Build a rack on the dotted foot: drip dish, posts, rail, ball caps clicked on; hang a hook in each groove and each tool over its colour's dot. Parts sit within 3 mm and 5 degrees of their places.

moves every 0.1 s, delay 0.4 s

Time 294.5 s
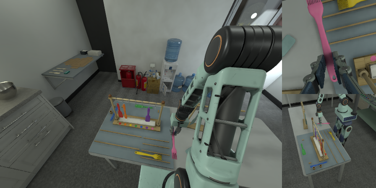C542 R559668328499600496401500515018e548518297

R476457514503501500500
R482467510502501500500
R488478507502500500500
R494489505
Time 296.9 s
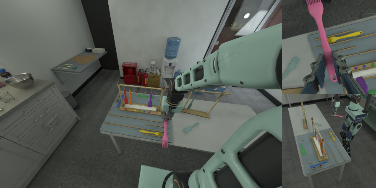C542 R540631334501600509401500515018e539505262

R500501502
R500504511
R501507523501500500500
R504511538
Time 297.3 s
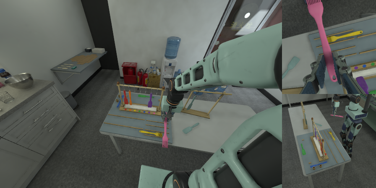C542 R540632334501600508401500515018e539505261

R506514548503500499500
R503515553506501499500
R498514555509501499500
R492513555512501498500
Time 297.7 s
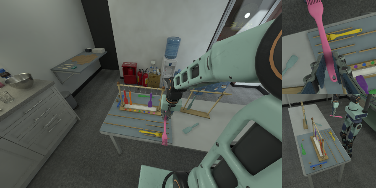C542 R540633339501600509401500515018e539506267

R488512554514500498500
R486510552515500498500
R486508548515501498500
R488506537512501499500
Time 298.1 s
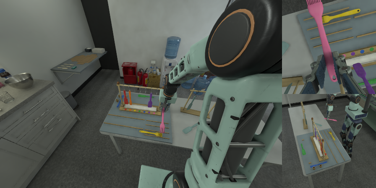C542 R541640361502599515401500516018e538512286

R492504525508500499500
R497501512
R498500503502500500500
hold
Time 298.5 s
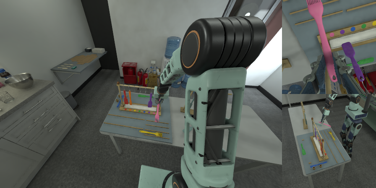C542 R536645384506594534401500517018e533518297

hold
R500500500
hold
hold
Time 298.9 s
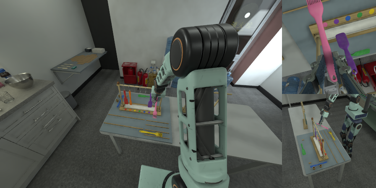C542 R534646391506591541401499517018e530520300

R501502507
R502505513
R503506515
R502505513
R501504510
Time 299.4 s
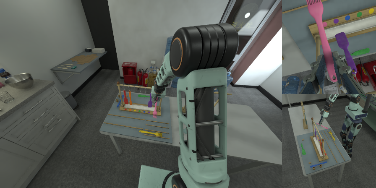C542 R534646391506591542401499517018e530520301

R501506507
R501506505501500500500
R501506504503500500500
R501508504508500499500
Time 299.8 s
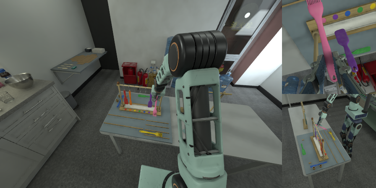C542 R534648397506591541401499517018e530523305

R501510504514500497500
R500510504518500497500
R500508505519500497500
R501507506520501496500
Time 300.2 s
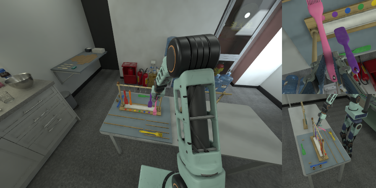C542 R535651399507589545402499517018e530525308

R501507506520501496500
R501507507521501496500
R502506508521500496500
R502505508520500496500
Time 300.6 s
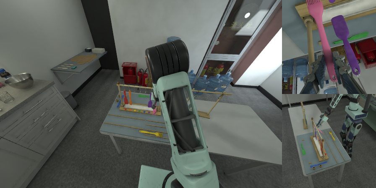C542 R536655401510574567401498517018e517529309

R501505507520500496500
R501504506517500497500
R500502504513500498512
R500501502507500499500
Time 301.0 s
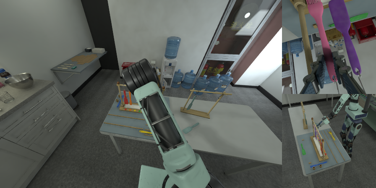C542 R537658405515549586402499517018e500544315

hold
hold
hold
hold
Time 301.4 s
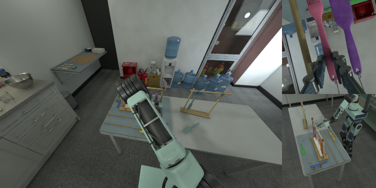C542 R537659407517528595402499518023e492561321

hold
hold
hold
hold
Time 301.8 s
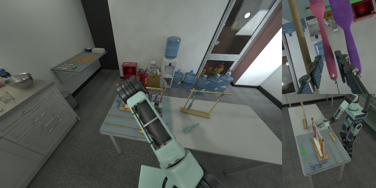C542 R537659407517527595402499518030e492562321

hold
hold
hold
hold
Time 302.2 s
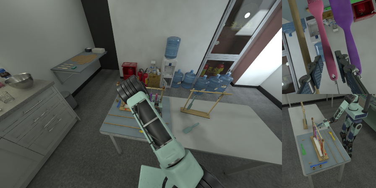C542 R537659407517527595402499518030e492562321

hold
hold
hold
R498497488
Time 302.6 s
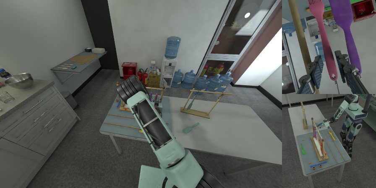C542 R537659407517527595402499518030e492562321

R496491476500500501500
R494480475498502505500
R494470481494503511507e509450474
R493460489491504516500e522433463
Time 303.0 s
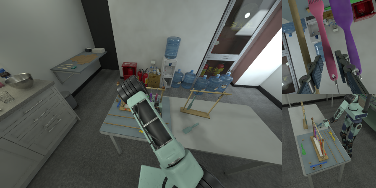C542 R537659406517527595402499518030e492562321

R494453496489506520500e539426456
R494449501487507523500e553428449
R493446502486507525500
R493449504486507524500
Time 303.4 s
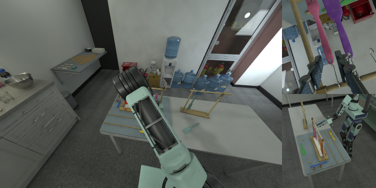C542 R535649397516535592403489521030e493549314

R495455508487506522500
R497467513488506519500
R502480521489507516500
R504491527490508514500
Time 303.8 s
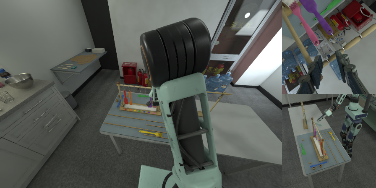C542 R531627397508557582415461535035e514519292

R504496528490507512500
R502499525492505511500e513510523
R502500519495504508500e507509519
R500501509498502504500
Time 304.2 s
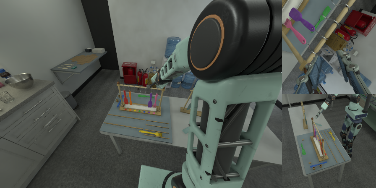C542 R530614404499571570432448552037e532511285

R500500503
hold
hold
hold
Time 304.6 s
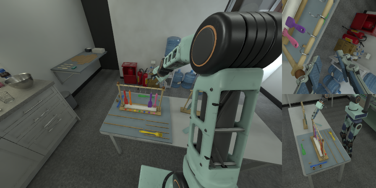C542 R531614414494578562444445562037e538515294

hold
hold
R501500500
hold
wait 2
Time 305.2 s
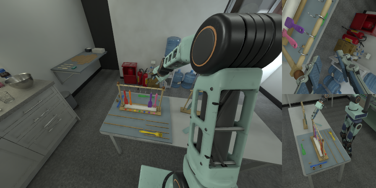C542 R531614414493578563444445562037e538516295

B503501500
B511504500
B524508500
R499502503499500500500 B538513500
B548517500
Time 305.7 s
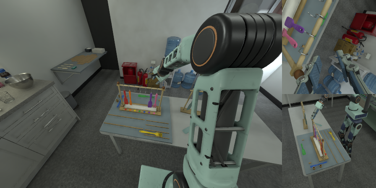C542 R531614414493578563444445562037e538516295

B553519500
R500500500 B555519500
B552518500
B545515500
